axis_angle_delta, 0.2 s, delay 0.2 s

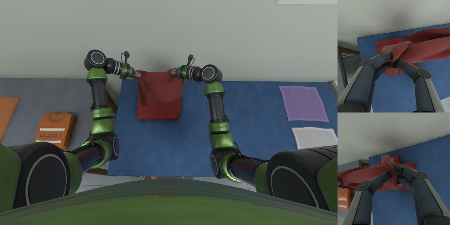R 619 -45 1127, 53 26 -81, -4 -94 -33, 0, tips 0 -9 144, 12 6 147, -12 7 146. L 616 177 1126, 43 -25 -87, -32 -94 11, 0, tips 0 8 144, 12 -5 146, -12 -7 147. Base. Head 0 66. Camera 96 4 1821, 40 0 -92, 0 -100 0

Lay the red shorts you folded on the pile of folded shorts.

right position: -0.1 -0.1 0.1; rotation: 0.70 -0.51 -0.49 0.1; thumb: 0.0 2.5 -1.5; index: 0.0 -2.4 -1.3; middle: 0.0 -2.0 -1.1
left position: -0.1 -0.1 0.1; rotation: 0.70 -0.68 -0.23 0.1; thumb: 0.0 -2.6 -1.6; index: 0.0 2.1 -1.2; middle: 0.0 2.4 -1.3
base: 0.6 1.5 -1.1
head: -0.2 0.0
